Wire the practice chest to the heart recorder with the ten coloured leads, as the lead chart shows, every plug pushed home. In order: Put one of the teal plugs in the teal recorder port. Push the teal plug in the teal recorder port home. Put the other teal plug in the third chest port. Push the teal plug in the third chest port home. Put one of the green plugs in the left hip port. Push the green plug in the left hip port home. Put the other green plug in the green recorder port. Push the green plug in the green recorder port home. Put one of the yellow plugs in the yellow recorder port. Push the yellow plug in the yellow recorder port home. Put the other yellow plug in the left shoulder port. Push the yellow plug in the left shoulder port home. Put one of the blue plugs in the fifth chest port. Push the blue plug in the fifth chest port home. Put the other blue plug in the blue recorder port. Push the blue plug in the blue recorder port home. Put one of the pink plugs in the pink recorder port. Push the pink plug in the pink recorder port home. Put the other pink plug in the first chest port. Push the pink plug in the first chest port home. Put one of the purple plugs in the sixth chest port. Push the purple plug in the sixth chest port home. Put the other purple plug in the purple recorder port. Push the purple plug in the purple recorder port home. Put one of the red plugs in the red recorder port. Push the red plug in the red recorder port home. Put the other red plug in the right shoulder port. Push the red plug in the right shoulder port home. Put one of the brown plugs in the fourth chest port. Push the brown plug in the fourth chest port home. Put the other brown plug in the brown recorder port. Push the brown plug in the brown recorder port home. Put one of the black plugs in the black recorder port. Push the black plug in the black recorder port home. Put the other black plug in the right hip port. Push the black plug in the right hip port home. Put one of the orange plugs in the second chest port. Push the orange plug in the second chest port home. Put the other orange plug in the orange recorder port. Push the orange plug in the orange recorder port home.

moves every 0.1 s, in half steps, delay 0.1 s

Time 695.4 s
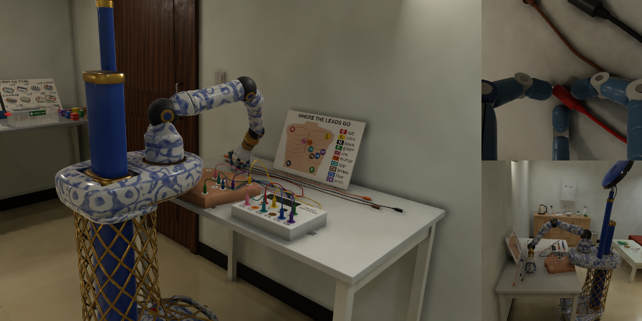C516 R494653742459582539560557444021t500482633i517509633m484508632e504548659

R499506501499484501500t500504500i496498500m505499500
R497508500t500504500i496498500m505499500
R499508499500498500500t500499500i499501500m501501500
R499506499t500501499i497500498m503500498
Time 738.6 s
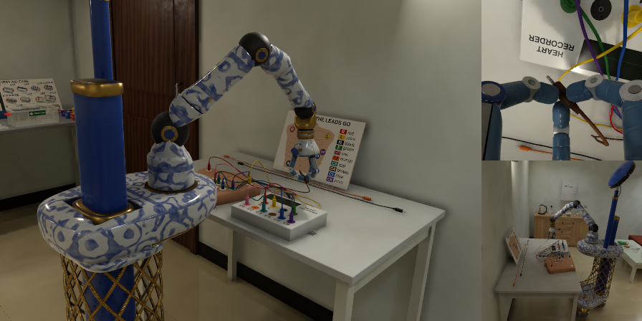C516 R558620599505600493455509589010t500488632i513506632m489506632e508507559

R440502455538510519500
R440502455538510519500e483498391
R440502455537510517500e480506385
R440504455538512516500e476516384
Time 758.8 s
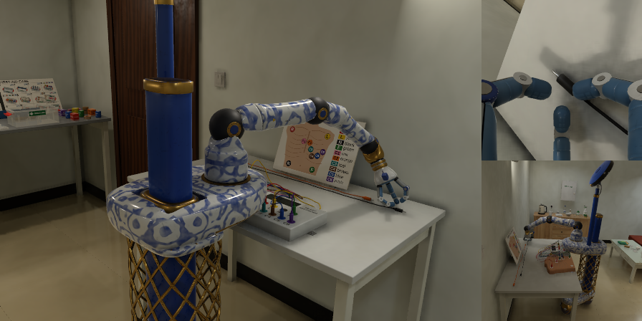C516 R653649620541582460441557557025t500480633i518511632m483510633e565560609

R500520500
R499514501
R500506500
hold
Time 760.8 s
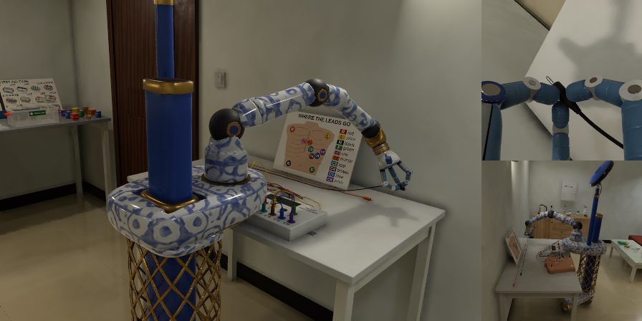C516 R653632618543582462440558555010t500489631i513506632m488505632e563543607

R496444499e496470487
R499470499
hold
hold
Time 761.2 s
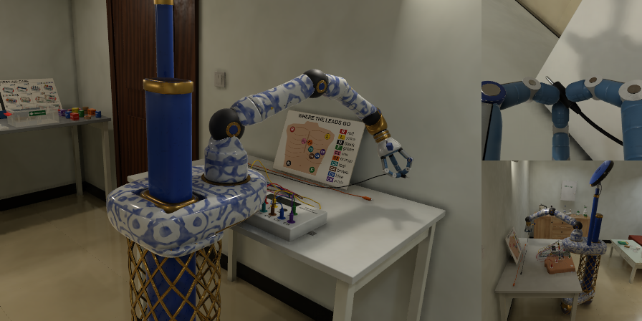C516 R652620618543582461439558555010t500488631i513506632m488505632e561536604

hold
hold
Ri494498496
Rm506499496 B500506500
B500517500
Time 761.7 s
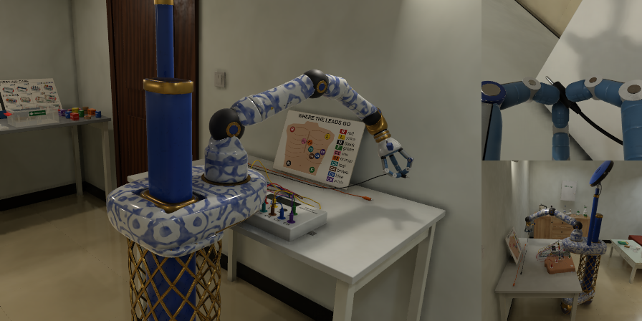C516 R652620618543582461439558555010t500488631i513506632m488505632e561536604

Ri494499496 B500529500
B500538501
R499498501 B500545501
B500549500
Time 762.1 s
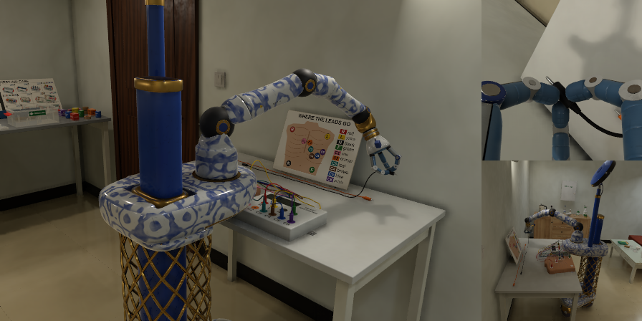C516 R642620628543582461439558555010t500488631i513506632m488505632e553536612

B500551500
Rt500500501 B500550500
B500545500
B500536501
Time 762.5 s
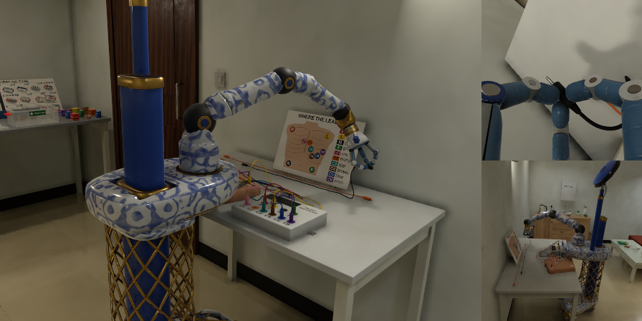C516 R627620643543582461439558555010t500488631i513506632m488505632e538536627

B500526501
B500515500
hold
hold
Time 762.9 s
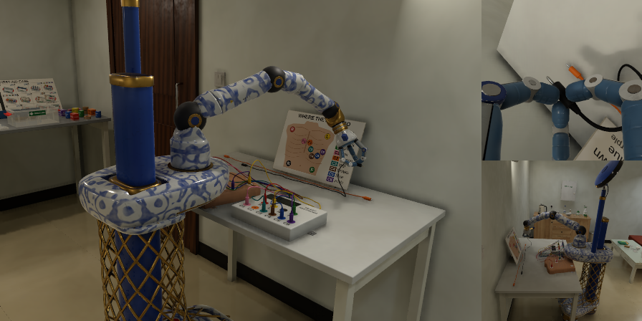C516 R620620650543582461439558555010t500489631i513506632m488505632e529536636

hold
hold
Rm507499496
hold
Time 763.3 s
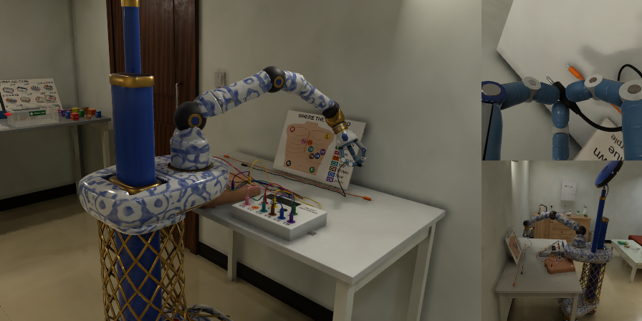C516 R620620650543582461439558555010t500489631i513506632m488505632e529536636

Ri493499496
hold
R494500494501502501500
R479498481507504507500
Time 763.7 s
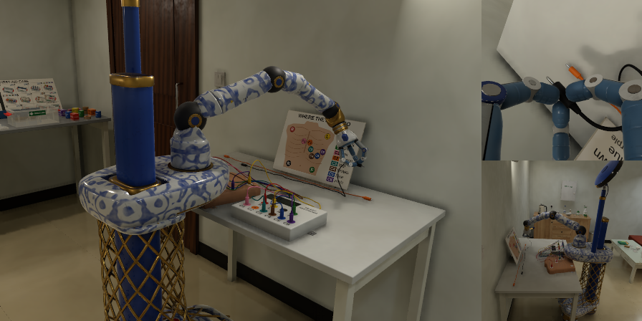C516 R620620650543582461439558555010t500489631i513506632m488506632e529536636

R461498468513508513500
R444498457518512519500
R433498446521514521500t500499501
R429498441522514523500
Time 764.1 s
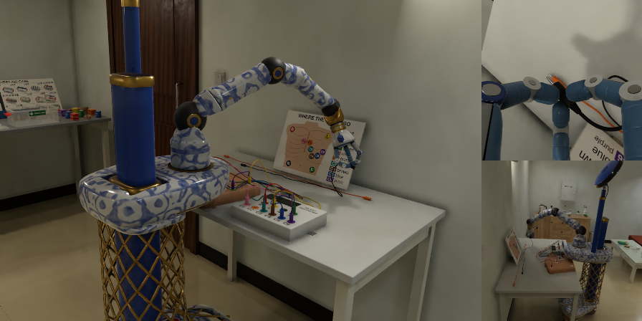C516 R610620642532589468438545564010t500489631i513506632m488506632e528527629

R426498438525516523500
R426500438527516524500
R424498440527516524500
R424498440528516523500
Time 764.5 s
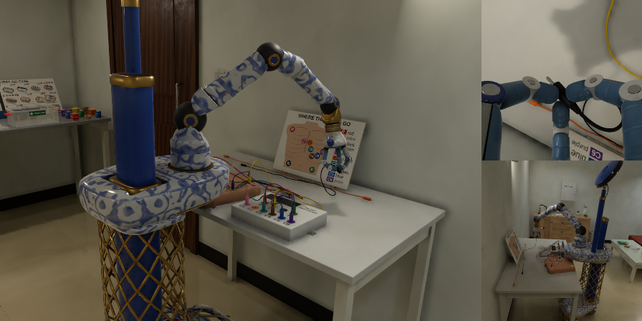C516 R595620631517597480440526576010t500488632i513506632m488506632e524515613

R424500440529514522500m506499496
R424500437529514522500
R424500437528516520500
R424500437529516519500
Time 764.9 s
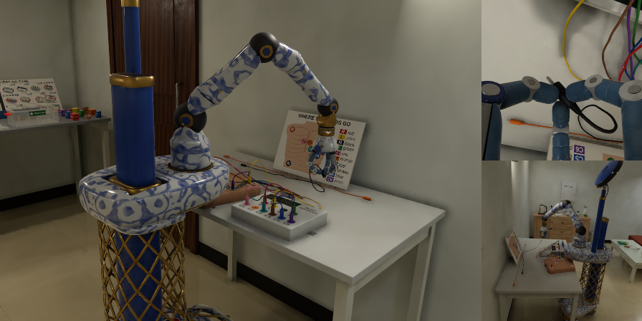C516 R576620617500600502448498586010t500488632i513506632m488506632e518507596

R424500440531514517500
R423500438531514517500
R423500438531516517500
R424502437532516516500
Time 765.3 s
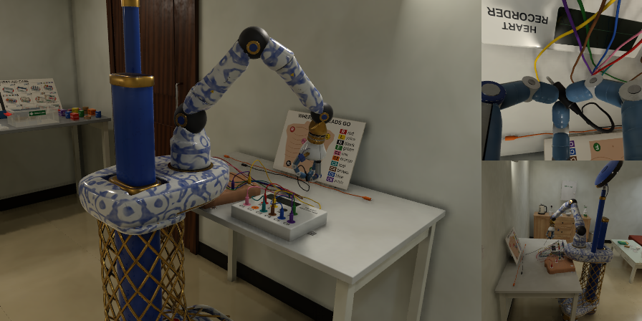C516 R560620605490597524460474588010t500488632i513506632m488506632e509504579

R426506438534514515500e454514410
R429514441532514513500t500501500e460526410
R438528451531514512500e471536419
R459548470525510509500e494550431
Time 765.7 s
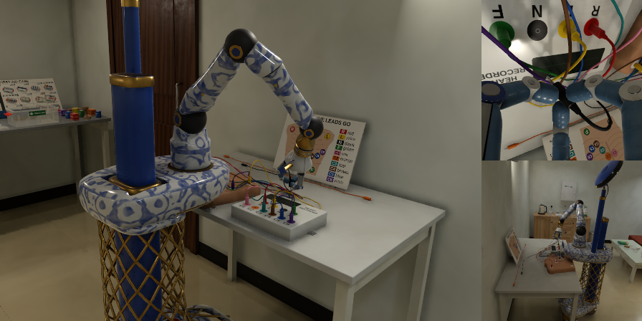C516 R546621594485588544472453584010t500488632i513506632m488506632e500506561

R479560484517506506500
R492556491t500503499i494497497m506497497
R497540497501502501500
R500518500t500502498
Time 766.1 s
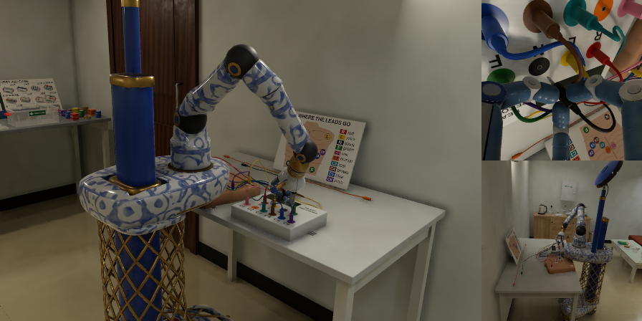C516 R540633590484581557478441578010t500489632i512506632m488506633e500517549

Rt500502498i493497496m507497496
Rt500502499
hold
hold
